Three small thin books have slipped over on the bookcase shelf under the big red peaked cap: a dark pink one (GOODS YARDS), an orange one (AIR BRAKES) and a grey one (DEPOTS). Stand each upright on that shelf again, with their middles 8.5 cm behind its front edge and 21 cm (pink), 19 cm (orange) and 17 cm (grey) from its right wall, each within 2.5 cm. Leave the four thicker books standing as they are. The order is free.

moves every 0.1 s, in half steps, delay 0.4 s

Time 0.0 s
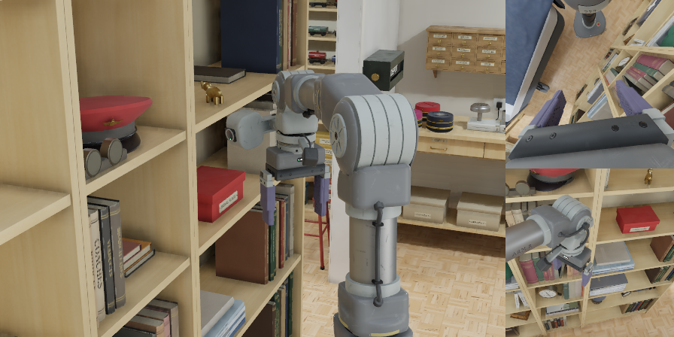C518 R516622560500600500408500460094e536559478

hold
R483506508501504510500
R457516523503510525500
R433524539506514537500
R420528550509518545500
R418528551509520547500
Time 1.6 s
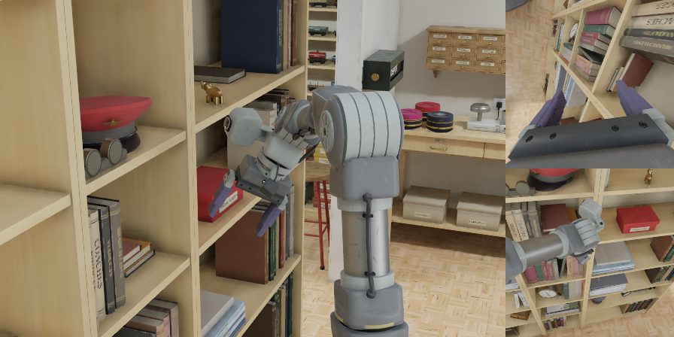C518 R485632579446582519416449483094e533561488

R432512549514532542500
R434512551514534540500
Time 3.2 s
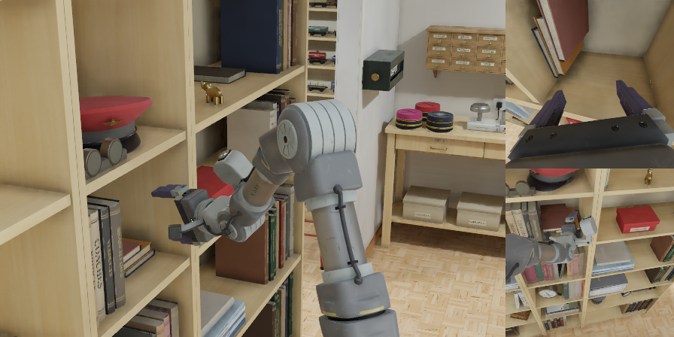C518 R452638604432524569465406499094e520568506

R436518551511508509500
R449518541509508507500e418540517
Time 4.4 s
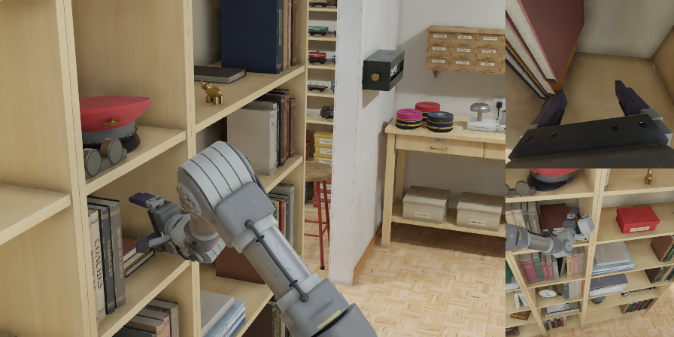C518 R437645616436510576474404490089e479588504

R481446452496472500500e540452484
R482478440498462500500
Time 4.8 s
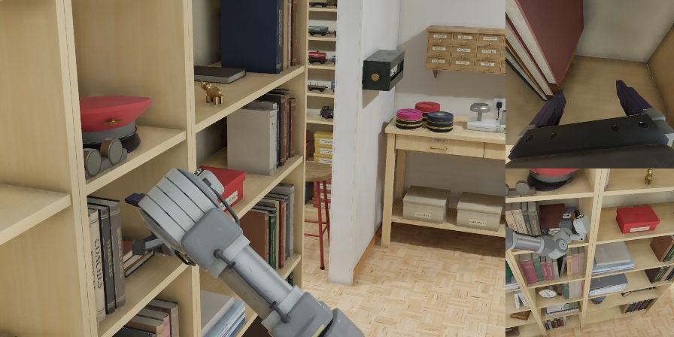C518 R435642612435511575473404491094e472591495

R502528516500504500500
R514514542500526500500
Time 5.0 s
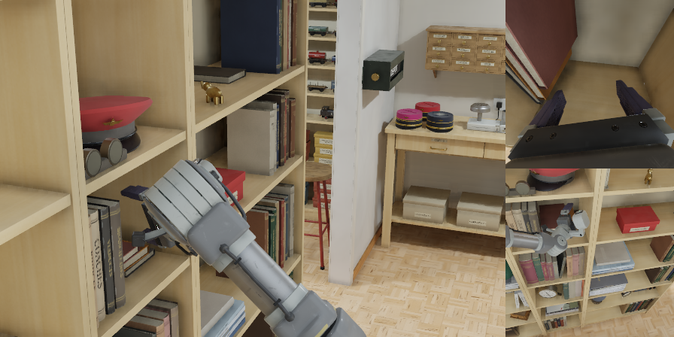C518 R434638607428512569474404489094e475587494

R518512556500538498500
R518500556498534498500
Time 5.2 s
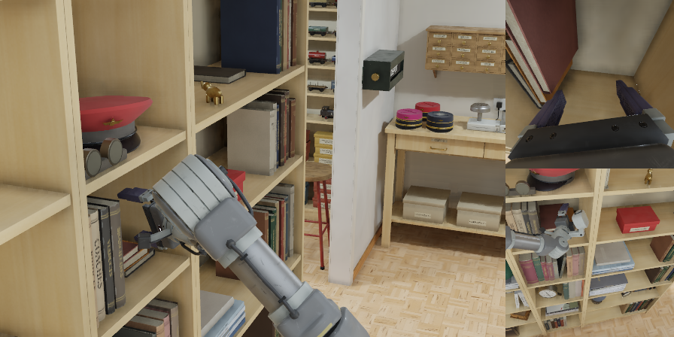C518 R432640604422512562475404487092e476588496

R518480552
R517478548
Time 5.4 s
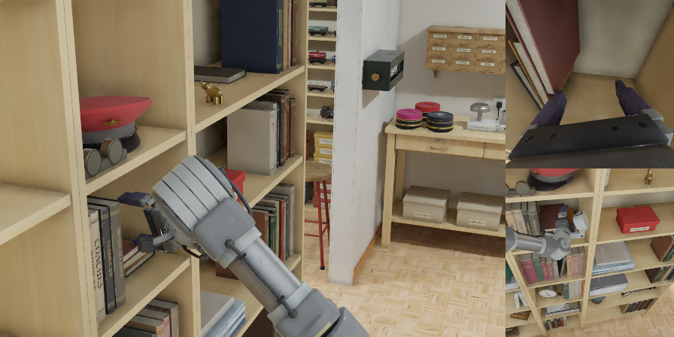C518 R433640605424511564475404487092e476588497

R517488544
R515524530
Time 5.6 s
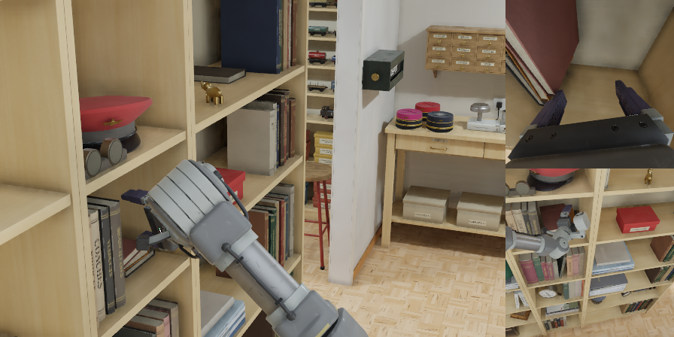C518 R435640610432511573473404490092e474590496

R508562515
R503582506
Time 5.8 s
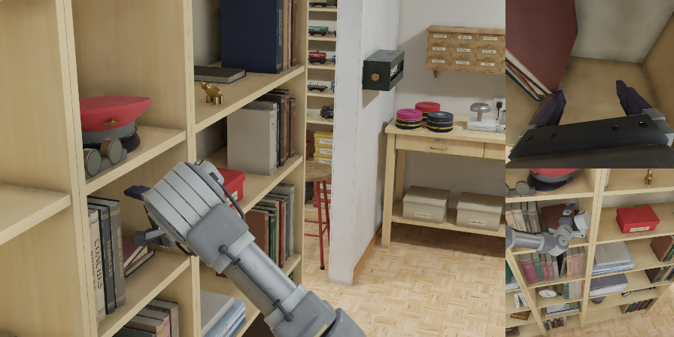C518 R436639614435512575473404492094e474590497

R502578502
R513556489
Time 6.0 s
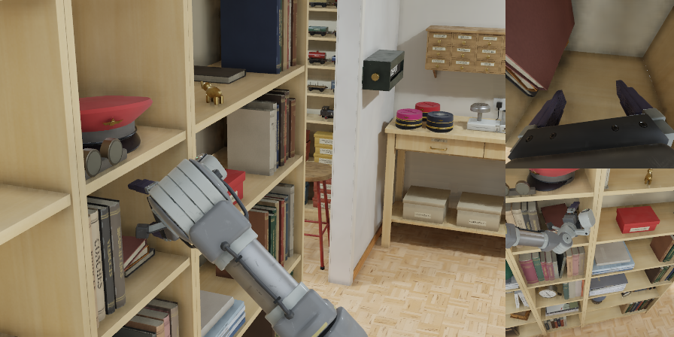C518 R438639618436512576473404492094e474591499

R531530473
R554520452
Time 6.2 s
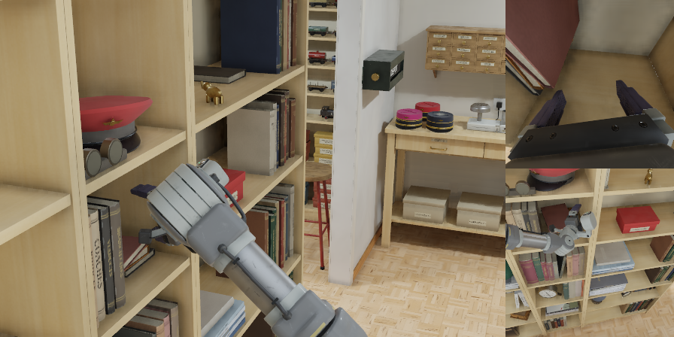C518 R438645618436512576472404492094e472595501

R572518433
R582518427
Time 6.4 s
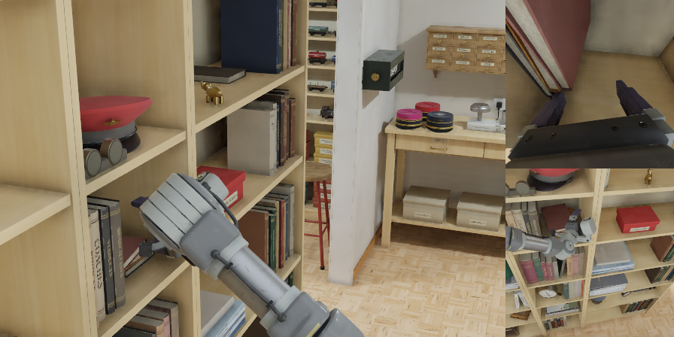C518 R438650618436511576473404491092e470598503

R587518423
R571502439
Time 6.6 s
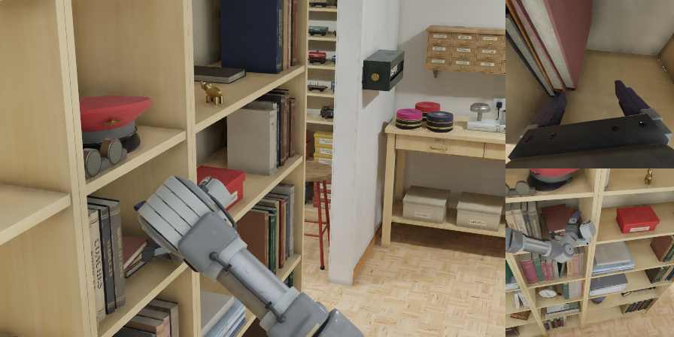C518 R441650615436509576474404490090e470597502

R546482465
R522474486
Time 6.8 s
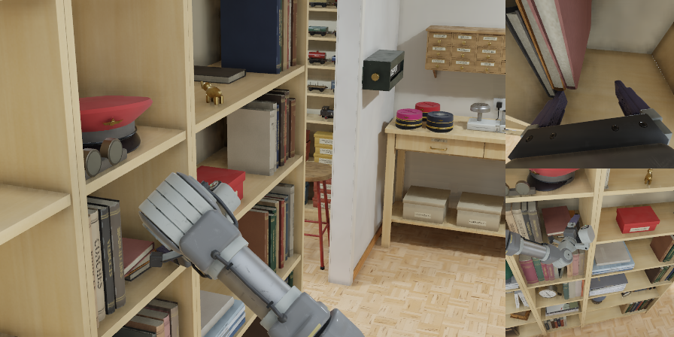C518 R446650610436508576475404489090e471594499

hold
hold
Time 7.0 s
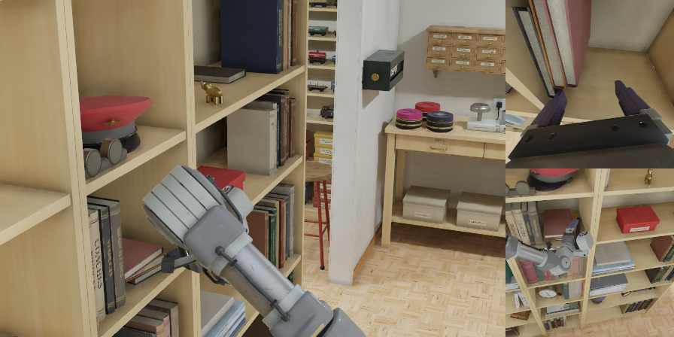C518 R451650606436508576475404489090e472592498

R500496498
hold
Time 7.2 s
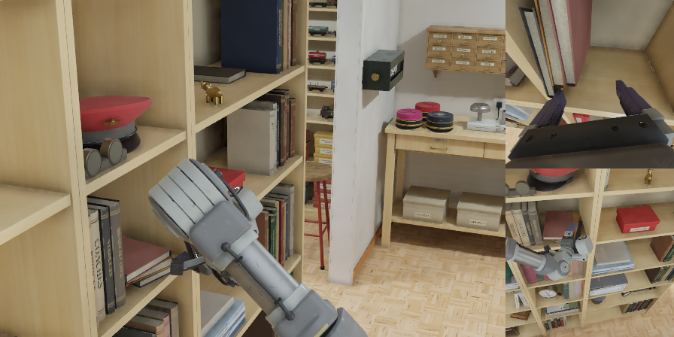C518 R455648603436511576473404491094e476588496

hold
R475500523492496497500
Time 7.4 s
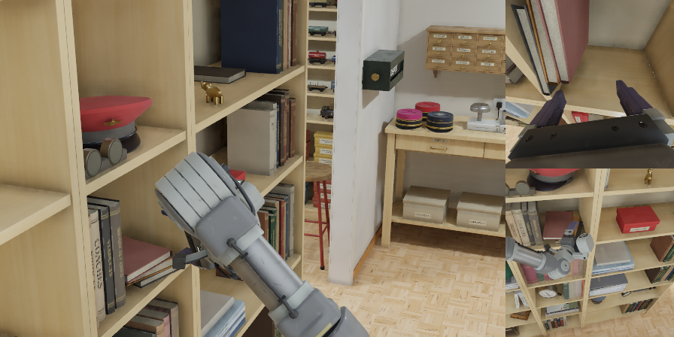C518 R456647603436512576473404492094e477586495

R449500547487490495500
R426500568481486492500
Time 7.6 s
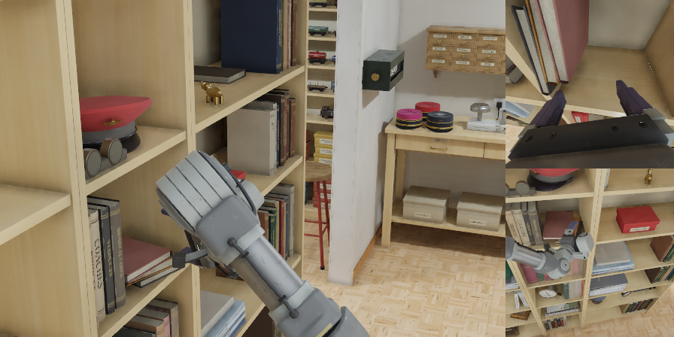C518 R456647603436512576472404492094e478586495

R424506572479484492500
R444522552
R473538525
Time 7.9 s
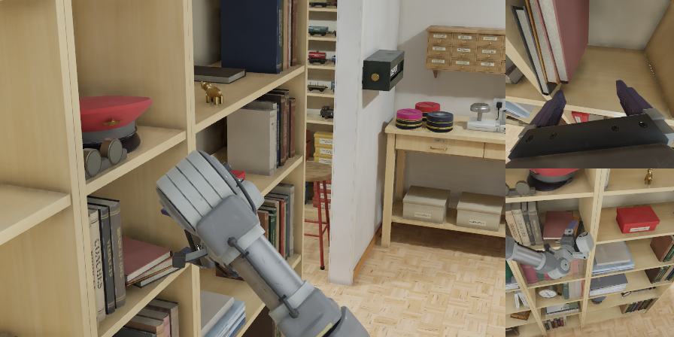C518 R454647604435514575472404493094e478586496

R506538497
R530526479e494504499
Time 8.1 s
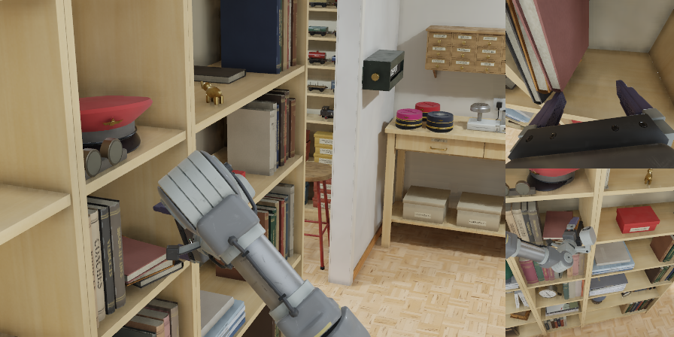C518 R448647610432519571470405497094e478588501

R550520467e505490490
R563518459e513482487
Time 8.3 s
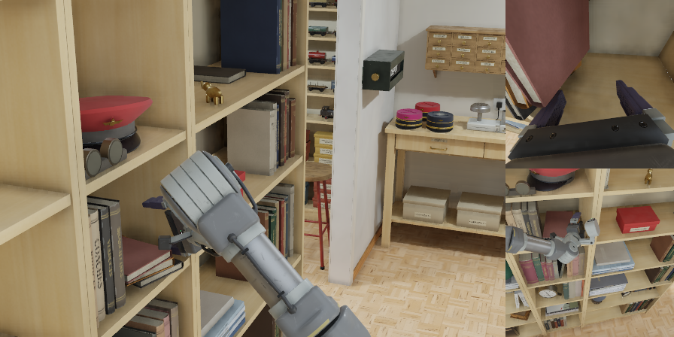C518 R443649614430524568469405501094e478590504

R563518461494500495500e517478490
R562518463e519478490
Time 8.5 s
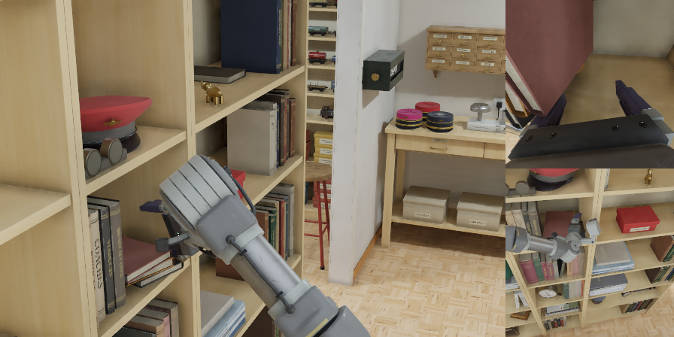C518 R443650614430522568470405500090e477591504

R556518466
R545512473495498493500
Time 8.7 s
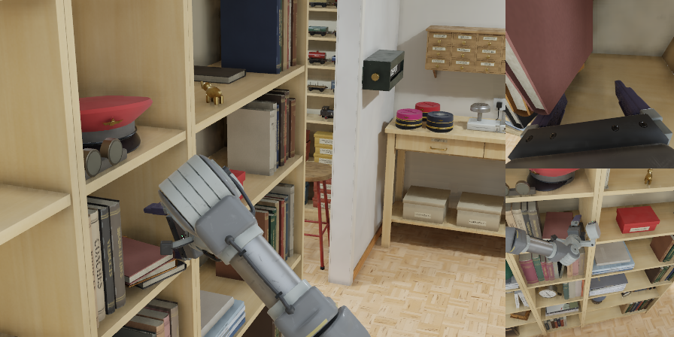C518 R447650612430521568471404499090e478589503

R530472481497484494500
R511432491498472496500
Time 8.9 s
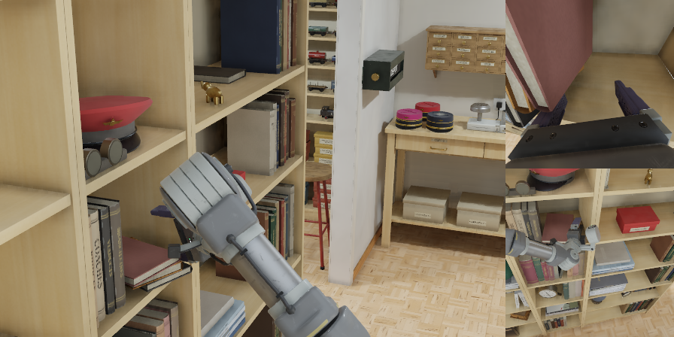C518 R451650609430520568471404499089e479587502

R476418499498470500500
R444428498500474502500
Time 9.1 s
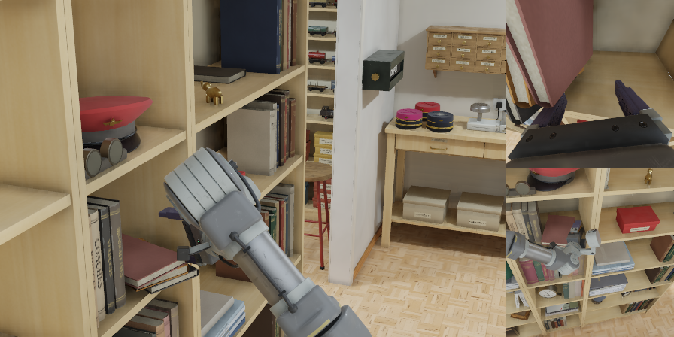C518 R455650606429520568471404499089e481586502

R418452495500482504500
R406470496500482504500e484510498
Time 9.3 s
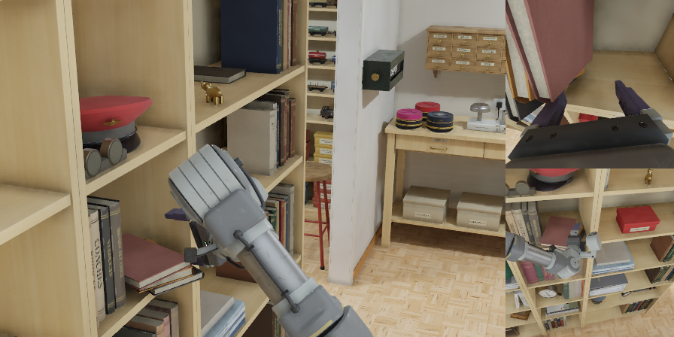C518 R458649604428522565470405499094e484583502

R420502499498476504500e475528523
R449532503496472504500e475544548
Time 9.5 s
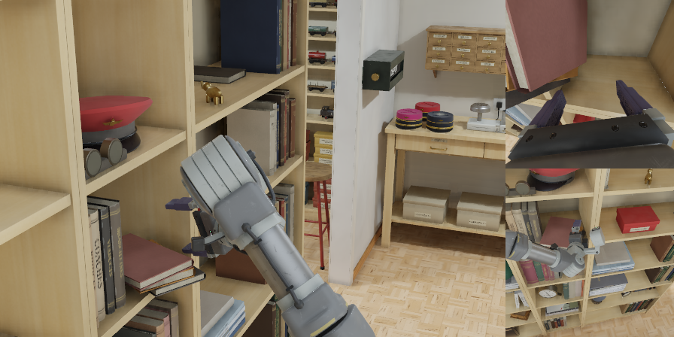C518 R456642605422522558471405496094e488581502

R494540521498488504500
R528526539498512504500
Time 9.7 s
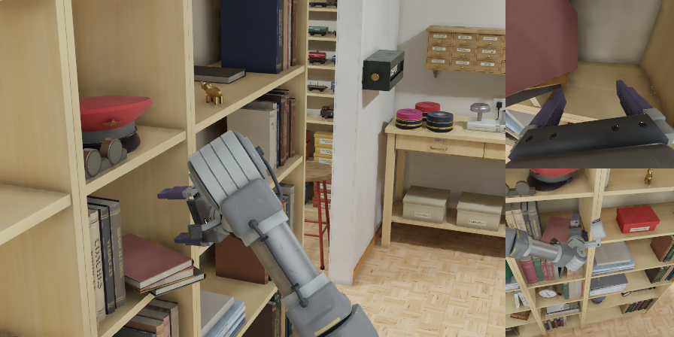C518 R449638604419521554471404495094e487581502

R546494543495522508500
R550476536491516511500
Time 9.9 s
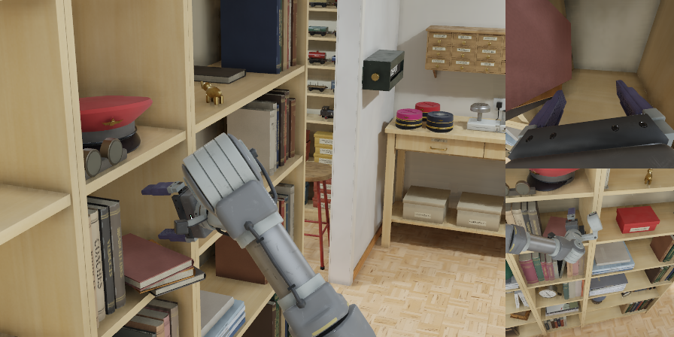C518 R442638604415521549472404494094e485584504

R562478523489496513500
R573488510493476513500
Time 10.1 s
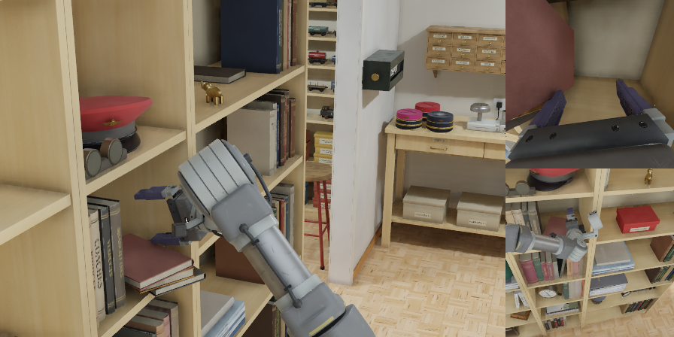C518 R441641606413520545474404493091e484586508

R583506495495464511500e537526581
R581522491495456511500e536542594
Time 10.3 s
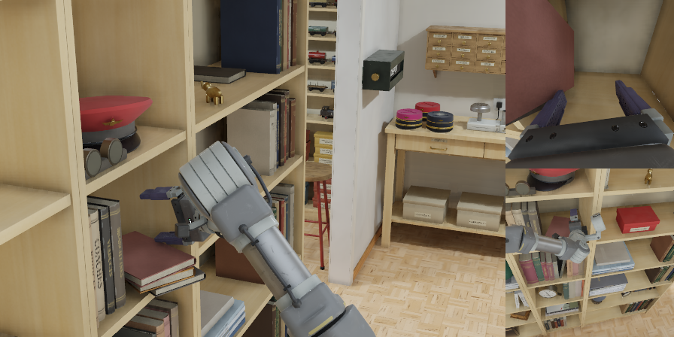C518 R445640609416519550476403496093e485586508

R565556497495454511500e528570610
R546594501495454513500
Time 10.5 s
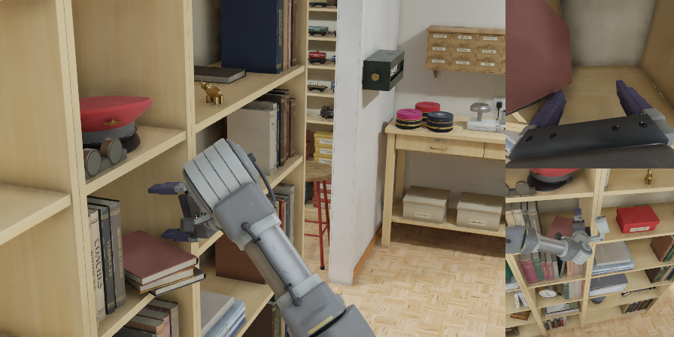C518 R449638611415517549480402499094e488585512

R525618497495454513500e533602618
R504616482495456513500e543590601
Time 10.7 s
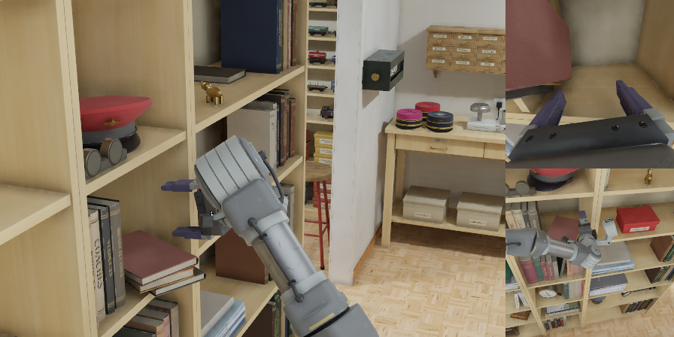C518 R456639611410515540483401499094e491588519

R482584442495456513500e547546564
R464546402497456512500e545504529
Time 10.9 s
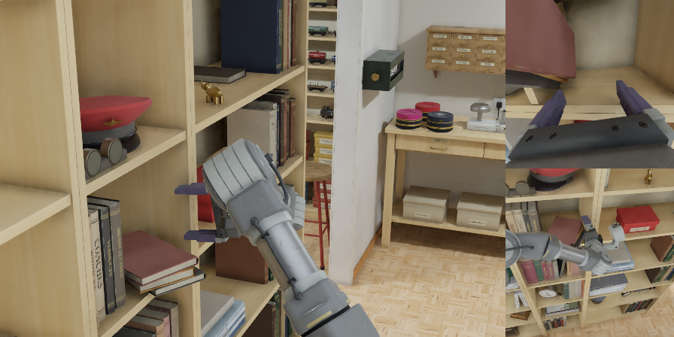C518 R461643610405513528486401498094e493594528

R453516376497456512500e546474507
R451498376497458510500e542466499
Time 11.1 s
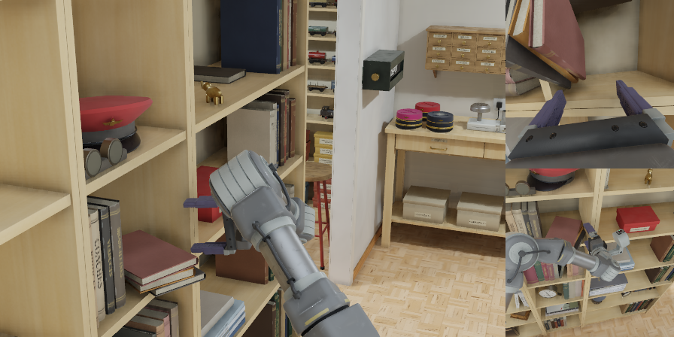C518 R463653610402510515490401498094e496602537

R466494410497468508500e532476499
R481496450e520488500
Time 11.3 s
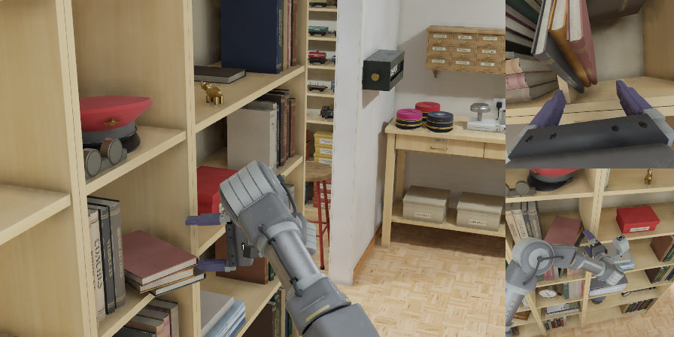C518 R461660607400506504494400499094e500604540

hold
hold
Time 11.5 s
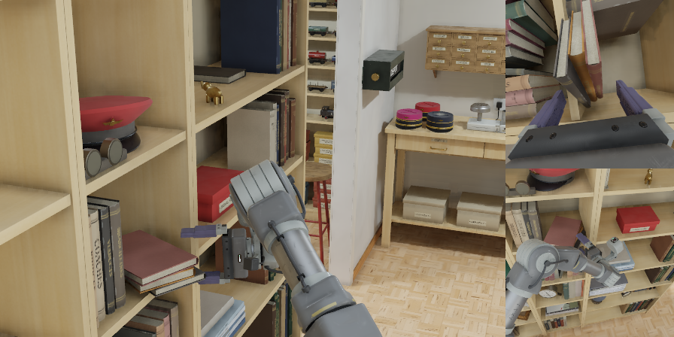C518 R457661596400503492497400499094e504602540

R498498498
hold
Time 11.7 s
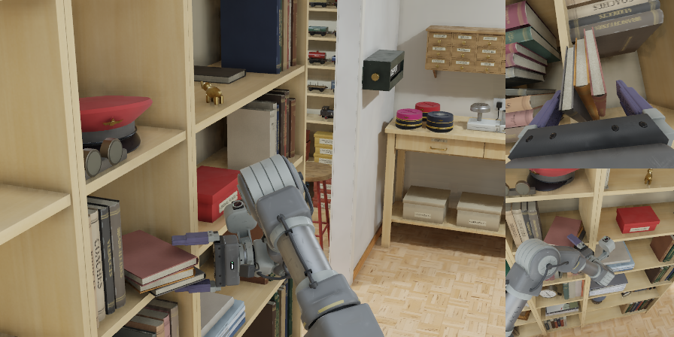C518 R454660589401500483500400500094e506600540

hold
R499502494500500500460
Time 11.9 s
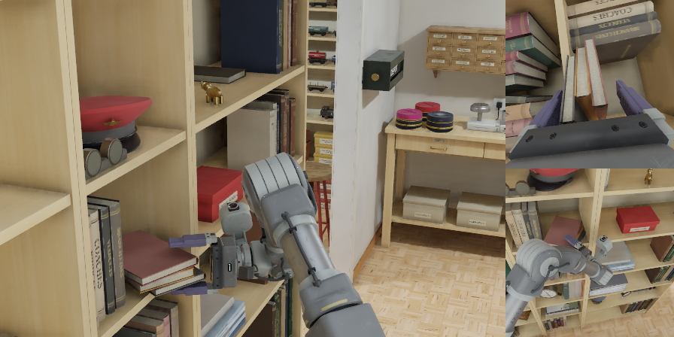C518 R454661588402500481500400500094e506600540

R495504487500500500460e506494499
R495504487500500500460
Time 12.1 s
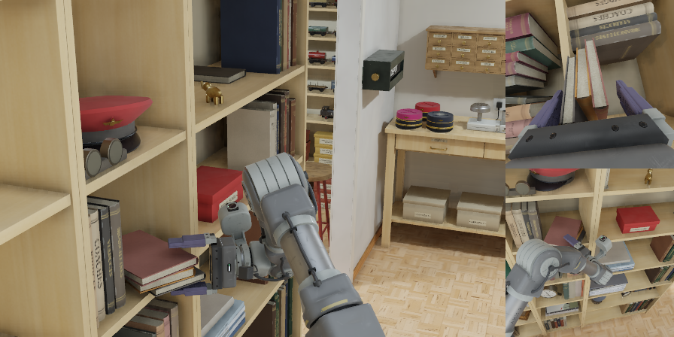C518 R454660588402500481500400500094e506600540

hold
R500500498500500500460
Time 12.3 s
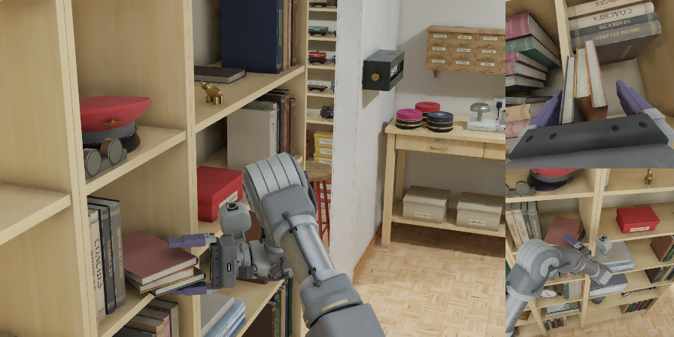C518 R454660588402500481500400500094e506600540

R500500500500500500460
R500498500500500500460
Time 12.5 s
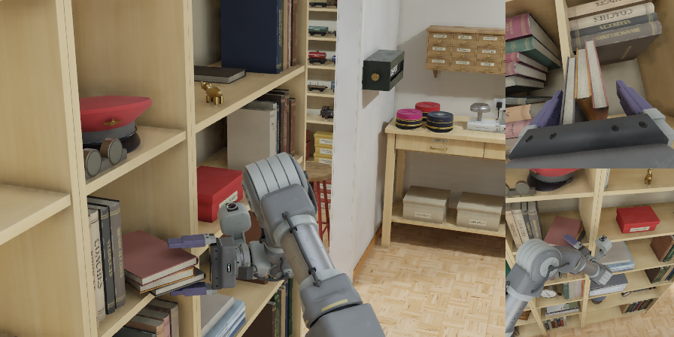C518 R453661587402500481500400500094e507599540

R500498500500500498460
R500498500500500498460
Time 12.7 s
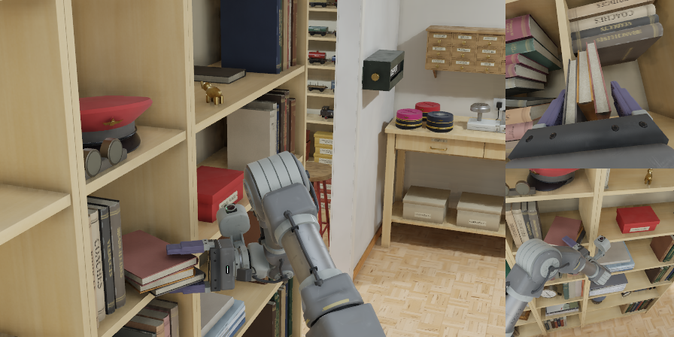C518 R453661586402500481500400500058e507599540

hold
hold
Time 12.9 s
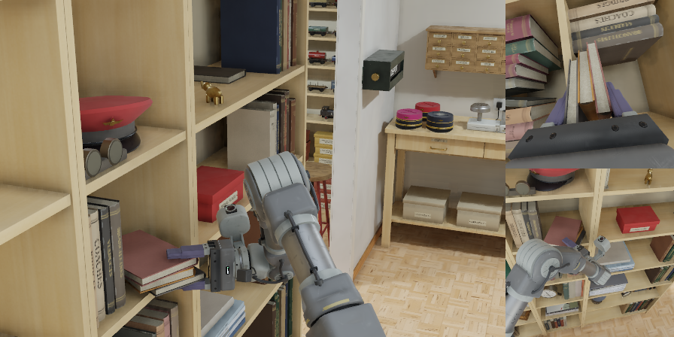C518 R453661586402500481501400500058e507599540

R500496498502500502500
R503488490511500511500e522494504
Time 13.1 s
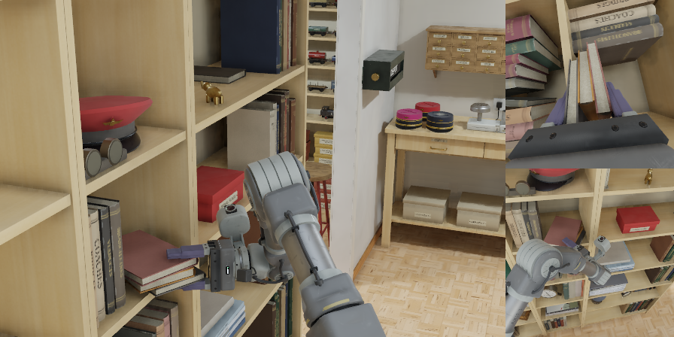C518 R453661586402500480500400500058e507599540

R504478482524500521500e541490509
R507470477535498532500e559492516
R509466477540498537500e564500523
R508470483540502539500e559508527
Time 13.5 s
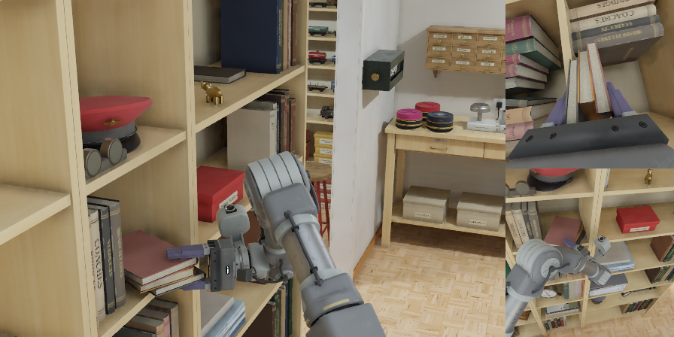C518 R453661586402500480500400500058e507599540

R507474489540504539500e554514526
R507478495540508539500e548518525
